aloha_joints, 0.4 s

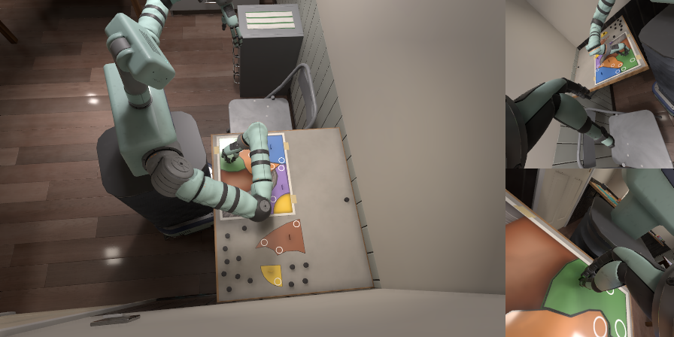R joints 55 42 -61 114 145 -122 -38, 271 -118 20, -9 -13 -99, -96 27 5, 0, tips 12 34 105, 17 45 105, 3 46 104. L joints 48 78 -7 112 150 -107 8, 401 270 282, 0 0 -100, -27 96 0, 81, tips 13 10 103, 18 -89 104, 3 -90 105. Torso joints 252. Base. Camera 161 -578 1137, 16 33 -93, 94 -32 4
[0.832, 1.366, -0.124, 1.960, 2.616, -1.873, 0.142, 1.00, 0.013, 0.010, 0.103, 0.018, -0.089, 0.104, 0.003, -0.090, 0.105, 0.962, 0.734, -1.069, 1.987, 2.530, -2.136, -0.669, 0.00, 0.012, 0.034, 0.105, 0.017, 0.045, 0.105, 0.003, 0.046, 0.104, 0.252, 0.000, 0.000, 0.000]

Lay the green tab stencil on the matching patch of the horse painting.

[0.832, 1.367, -0.124, 1.960, 2.616, -1.873, 0.142, 1.00, 0.013, 0.010, 0.103, 0.018, -0.089, 0.104, 0.003, -0.090, 0.105, 0.961, 0.738, -1.069, 1.990, 2.530, -2.136, -0.670, 0.05, 0.012, 0.031, 0.105, 0.018, 0.048, 0.105, 0.003, 0.048, 0.105, 0.252, 0.000, 0.000, 0.000]
